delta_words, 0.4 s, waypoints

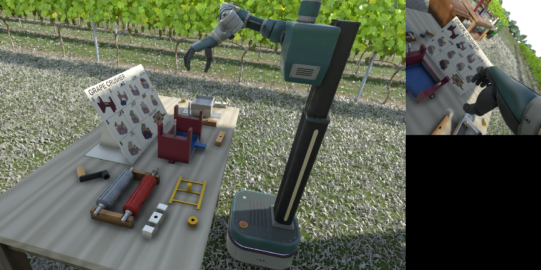R -2 248 1035, -10 99 8, -99 -9 -12, 58, tips 15 10 125, 21 84 126, 4 84 126, -12 84 122, -28 86 109. Base. Camera 1325, 4 48 88, 100 -8 0

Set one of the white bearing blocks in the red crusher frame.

R tipaway 0 open 1t500500500i500500500m500500500r500501500l500500500 B445466376
